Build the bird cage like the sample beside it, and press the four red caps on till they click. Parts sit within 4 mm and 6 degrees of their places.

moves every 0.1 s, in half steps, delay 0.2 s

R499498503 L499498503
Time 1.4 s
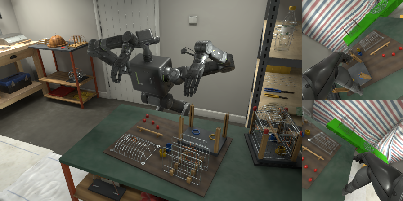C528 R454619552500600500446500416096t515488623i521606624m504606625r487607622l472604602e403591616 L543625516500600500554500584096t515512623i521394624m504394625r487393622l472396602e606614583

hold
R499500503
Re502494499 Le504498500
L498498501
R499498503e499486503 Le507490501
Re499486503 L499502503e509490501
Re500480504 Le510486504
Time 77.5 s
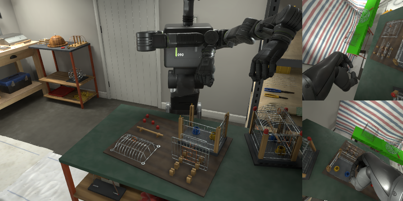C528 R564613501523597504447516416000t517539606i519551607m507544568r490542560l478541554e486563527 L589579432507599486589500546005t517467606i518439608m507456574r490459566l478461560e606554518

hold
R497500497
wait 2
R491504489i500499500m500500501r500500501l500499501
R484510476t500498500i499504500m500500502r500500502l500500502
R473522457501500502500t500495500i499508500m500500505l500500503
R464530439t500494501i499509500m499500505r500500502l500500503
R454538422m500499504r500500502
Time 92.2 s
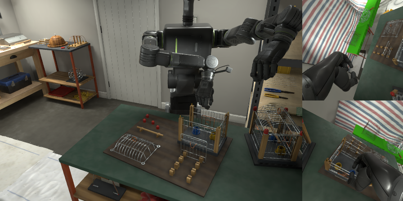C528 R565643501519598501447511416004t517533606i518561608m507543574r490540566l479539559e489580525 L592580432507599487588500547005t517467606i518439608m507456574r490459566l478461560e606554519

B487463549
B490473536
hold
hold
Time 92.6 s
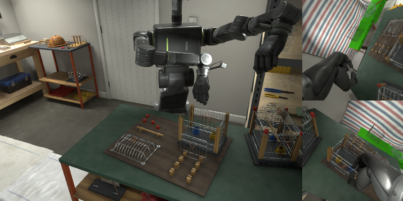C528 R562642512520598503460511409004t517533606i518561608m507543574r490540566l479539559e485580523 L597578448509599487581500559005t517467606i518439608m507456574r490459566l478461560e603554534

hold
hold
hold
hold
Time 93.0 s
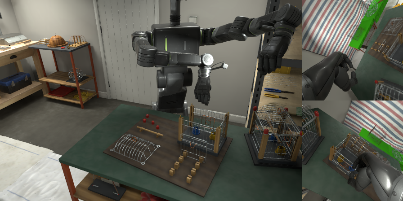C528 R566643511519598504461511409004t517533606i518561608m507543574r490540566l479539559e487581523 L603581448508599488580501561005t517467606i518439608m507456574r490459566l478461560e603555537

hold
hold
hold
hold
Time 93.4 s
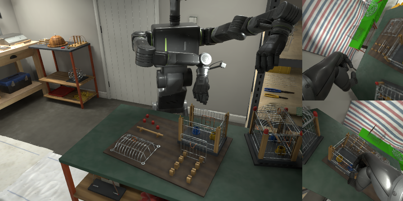C528 R563642512519598504461511409004t517533606i518561608m507543574r490540566l479539559e485580523 L599579449509599488580500560005t517467606i518439608m507456574r490459566l478461560e602554537

hold
R491500489
R485500474498502501500
R475502450498504501500
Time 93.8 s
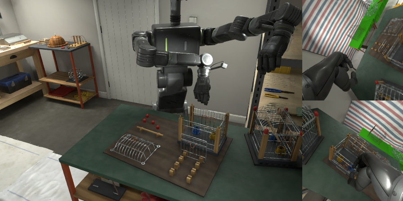C528 R564643512519598504461511409004t517533606i518561608m507543574r490540566l479539559e486580523 L601580448509599488580500560005t517467606i518439608m507456574r490459566l478461560e602554537

R468506429496506502500
R459506407497508503500
R457506397495508504500
R453506392495508504500
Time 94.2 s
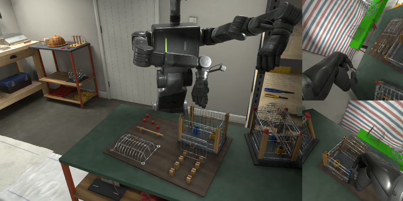C528 R559643502518598502458509410004t517533606i518561608m507543574r490540566l479539559e483580523 L601579449509599488580500560005t517467606i518439608m507456574r490459566l478461560e602554537

R452506390494508502500
R451506388494508502500
R452506390494508502500
R453508394495508504500
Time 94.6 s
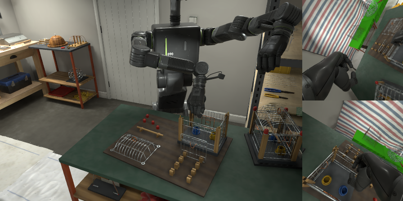C528 R550644481516599498453506412004t517533606i518561608m507543574r490540566l479539559e478580522 L601579448509599488580500560005t517467606i518439608m507456574r490459566l478461560e602554537

R454508396495508504500
R462512410494506502500
R470516428494506502500
R481518454
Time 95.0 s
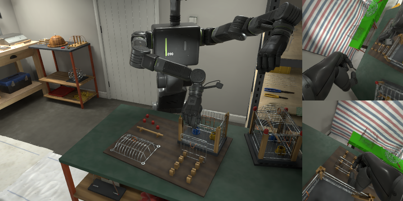C528 R541646461513599495449502414004t517533606i518561608m507543574r490540566l479539559e478581523 L601579448509599488580500560005t517467606i518439608m507456574r490459566l478461560e602554537

R487516475
R496510491
R497506497
hold
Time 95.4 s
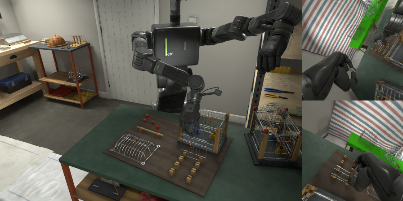C528 R538648453512599493447500415004t517533606i518561608m507543574r490540566l479539559e481584523 L601579448509599488580500560005t517467606i518439608m507456574r490459566l478461560e602554537

hold
hold
R497512497
R495522498500502500500
R496530500
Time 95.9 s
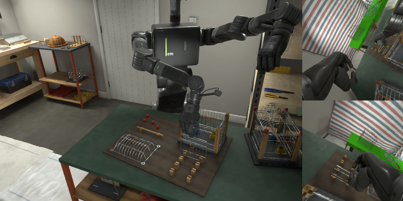C528 R538649453512599493447500415004t517533606i518561608m507543574r490540566l479539559e481584523 L601579448509599488580500560005t517467606i518439608m507456574r490459566l478461560e602554537

R496528500
R497524499
R497516497
hold
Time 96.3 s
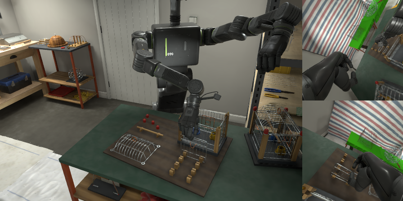C528 R537654453512599492446500416004t517533606i518561608m507543574r490540566l479539559e482587523 L601579448509599488580500560005t517467606i518439608m507456574r490459566l478461560e602554537

hold
hold
Rt500505500i500495500
hold
hold
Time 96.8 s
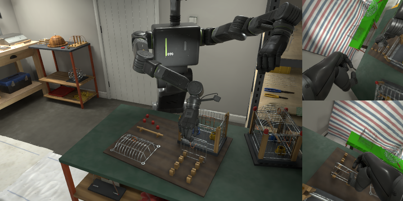C528 R537655453512599492446500416004t517533606i518561608m507543574r490540566l479539559e482588523 L601579448509599488580500560005t517467606i518439608m507456574r490459566l478461560e602554537

Ri500495500
hold
Rt500501500i501495500
Rt500502500
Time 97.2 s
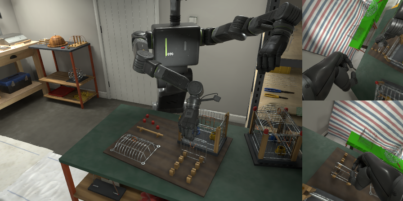C528 R537655453512599492446500416000t517538606i519555608m507543574r490540566l479539559e482588523 L601579448509599488580500560005t517467606i518439608m507456574r490459566l478461560e602554537

Rt500501500i500499500
Rt500501498i500498498r500500499
Rt501503497i501497497m500500497r500500497l500500498
Ri501497498
Rt501503499i501496499m500500497r500500497l501500497
R499494498t500504499i500496498m500500497r500500497
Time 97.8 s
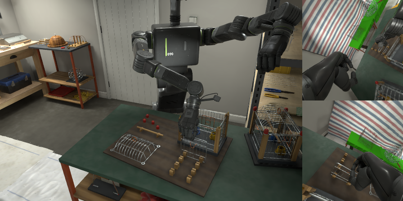C528 R537655453512599492446500416000t517539605i519552607m507543573r490540565l479539559e482588523 L601579448509599488580500560005t517467606i518439608m507456574r490459566l478461560e602554537

R499482498m500500497r500500497l501501498
R499460498m500500497r500500497l500501498
R497432499m500500497r500500497l500500498
R498406501499498498500i501496497m500500497l500500498
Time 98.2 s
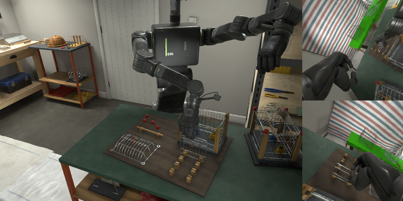C528 R537654453512599492446500416000t517539606i519552608m507543569r490540562l479540556e482587523 L601579448509599488580500560005t517467606i518439608m507456574r490459566l478461560e602554537

R497390503499494498500m500500497r500501497l500501498
R498386510500488500500
R496388517502480499500m500501498l500501498
R496404526502472499500
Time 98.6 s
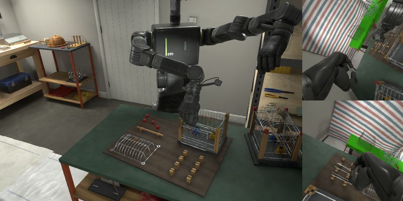C528 R537635453512599492448499414000t517539606i519552608m507543565r490541558l479541553e478578523 L601579448509599488580500560005t517467606i518439608m507456574r490459566l478461560e602554537

R496424532502464499500m500501499r499501499
R496446536500460500500
R496462538500458500500
R497472540502458499500r500502499
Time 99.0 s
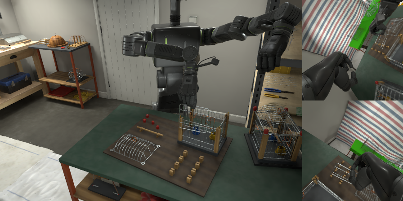C528 R537617459514599495466500406000t517539606i519552608m507544563r490542557l478541551e469567524 L601579448509599488580500560005t517467606i518439608m507456574r490459566l478461560e602554537

R497480540502456499500
R497480540501456497500
R495480541501456497500
R497480540501458497500
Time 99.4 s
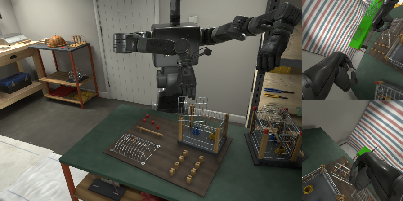C528 R537611468515599499494500400000t517539606i519552608m507545563r490543556l478541551e459564525 L601579448509599488580500560005t517467606i518439608m507456574r490459566l478461560e602554537

R496480538500458500500
R496480538500458500500
R496480538500456500500
R497480540501456497500
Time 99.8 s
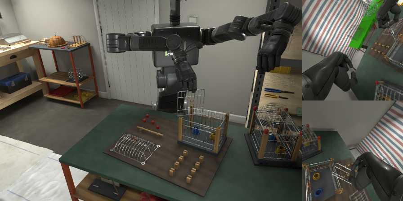C528 R537607476515599503522500403000t517539606i519552608m507545563r490543556l478541551e450564528 L601579449509599488580500560005t517467606i518439608m507456574r490459566l478461560e602554537

R497480540501458497500
R496480538501458497500
R497480540502456499500
R497482540502456499500
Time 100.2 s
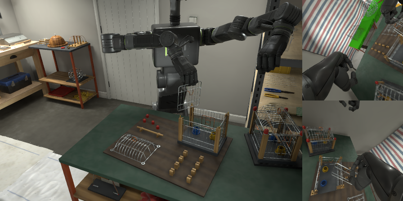C528 R537603484514599507549499413000t517539606i519552608m507545563r490543556l478541551e444565530 L601579449509599488580500560005t517467606i518439608m507456574r490459566l478461560e602554537

R497484540502458499500
R496498538500460500500
R498518536500462500500
R498542527500468500500
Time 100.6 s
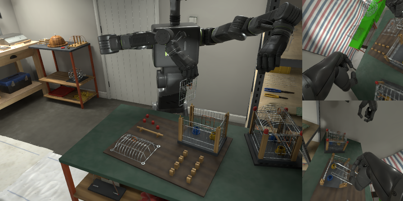C528 R537600492512599511569499428000t517539606i519552608m507545563r490543556l478541551e440566531 L601579449509599488580500560005t517467606i518439608m507456574r490459566l478461560e602554537

R497562519502476499500
R498564510502486499500
R497552503
R497530499
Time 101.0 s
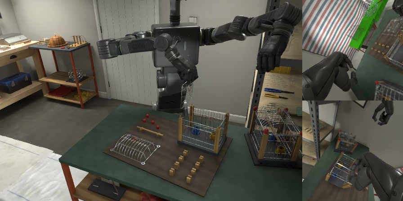C528 R537606498510599513583499445000t517539606i519552608m507545563r490543556l478541551e438572531 L601579449509599488580500560005t517467606i518439608m507456574r490459566l478461560e602554537

hold
hold
R498500496
hold
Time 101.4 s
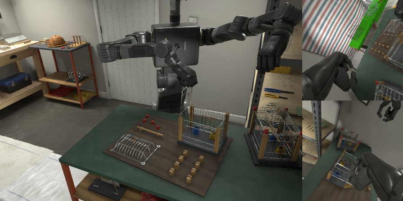C528 R537613499509599514585499447000t517539606i519552608m507545563r490543556l478541551e437576532 L601579449509599488580500560005t517467606i518439608m507456574r490459566l478461560e602554537

hold
hold
hold
R497500497
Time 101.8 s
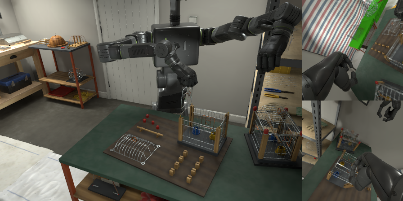C528 R537613499509599514585499447000t517539606i519552608m507545563r490543556l478541551e437576531 L601579449509599488580500560005t517467606i518439608m507456574r490459566l478461560e602554537

hold
hold
R496502495499500498500
R496506495498500496500
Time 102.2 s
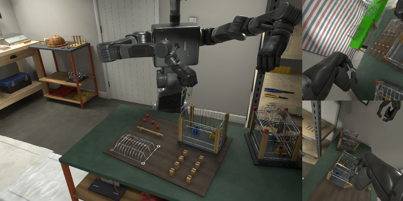C528 R537613499509599514585499447000t517539606i519552608m507545563r490543556l478541551e437576532 L601579449509599488580500560005t517467606i518439608m507456574r490459566l478461560e602554537

R496510495500500494500
R497512497500502494500
R497514497500502494500
R498512496
